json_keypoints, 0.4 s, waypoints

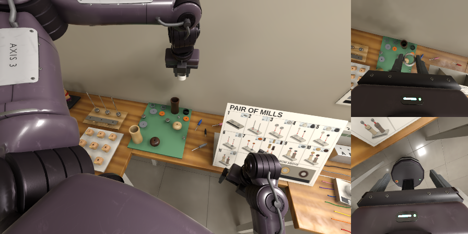R 370 -54 91, 0 -1 -100, 0 -100 1, 110. L 571 316 333, 40 22 -89, 49 -87 1, 34. Base. Head 33 49. Camera 117 52 675, 55 35 -76, 55 -84 0
{"right": {"points": [369.9, -52.8, 210.8, 369.8, 11.4, 90.4, 369.9, -118.6, 91.2]}, "left": {"points": [522.9, 289.9, 439.9, 584.2, 292.7, 333.2, 557.4, 340.0, 332.9]}, "base": [0.0, 0.0, 0.000], "head": [0.579, 0.858]}

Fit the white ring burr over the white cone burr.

{"right": {"points": [371.5, -56.9, 209.9, 371.3, 8.0, 89.8, 371.3, -122.0, 89.9]}, "left": {"points": [525.5, 284.3, 439.5, 585.5, 289.6, 332.7, 560.7, 333.3, 332.8]}, "base": [17.4, -57.7, -0.169], "head": [0.571, 0.861]}
